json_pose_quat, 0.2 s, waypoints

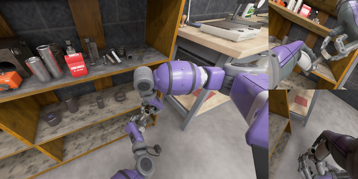R 442 -294 641, 19 27 -95, -45 -83 -32, 16, tips 15 25 124, 16 68 125, 6 44 63, -10 43 56. L 460 -267 585, 48 -81 -33, -86 -37 -35, 13, tips 16 -25 125, 23 -54 126, 7 -53 125, -11 -44 55. Head -36 42. Camera 215 -49 1083, 60 -44 -67, -59 -81 0
{"right": {"position": [0.442, -0.294, 0.641], "rotation": [0.155, -0.955, 0.245, -0.059], "gripper": 0.016, "thumb": [0.015, 0.025, 0.124], "index": [0.016, 0.068, 0.125], "middle": [0.006, 0.044, 0.063], "ring": [-0.010, 0.043, 0.056]}, "left": {"position": [0.460, -0.267, 0.585], "rotation": [0.189, 0.620, -0.530, 0.547], "gripper": 0.013, "thumb": [0.016, -0.025, 0.125], "index": [0.023, -0.054, 0.126], "middle": [0.007, -0.053, 0.125], "ring": [-0.011, -0.044, 0.055]}, "head": [-0.632, 0.735]}

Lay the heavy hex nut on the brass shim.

{"right": {"position": [0.440, -0.294, 0.641], "rotation": [0.135, -0.986, 0.007, -0.093], "gripper": 0.001, "thumb": [0.017, 0.043, 0.120], "index": [0.018, 0.051, 0.120]}, "left": {"position": [0.460, -0.266, 0.585], "rotation": [0.188, 0.621, -0.529, 0.547], "gripper": 0.000, "thumb": [0.018, -0.055, 0.115], "index": [0.021, -0.043, 0.121], "middle": [0.005, -0.042, 0.119]}}
